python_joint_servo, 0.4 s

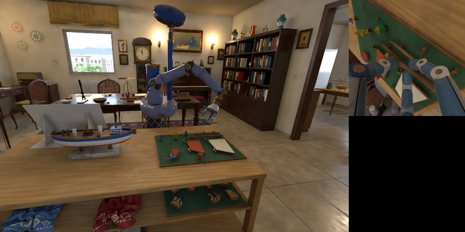R joints -63 57 -7 74 -30 71 -10, 457 350 103, 31 -54 -78, 20 84 -50, 19, tips 0 -28 146, 13 5 148, -8 5 147. Torso joints 576. Base. Camera 1521 -104 507, -93 18 -31, 19 98 2
arm.servo_j([-1.093, 1.001, -0.126, 1.292, -0.526, 1.240, -0.174])
arm.gripper.move(0.019)
arm.move_thumb(0.000, -0.028, 0.146)
arm.move_index(0.013, 0.005, 0.148)
arm.move_middle(-0.008, 0.005, 0.147)
torso.move(0.576)
base.move(0.000, 0.000, 0.000)

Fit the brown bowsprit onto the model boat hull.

arm.servo_j([-1.098, 0.959, -0.126, 1.293, -0.528, 1.280, -0.193])
arm.gripper.move(0.004)
arm.move_index(0.005, 0.003, 0.144)
arm.move_middle(0.001, 0.004, 0.142)
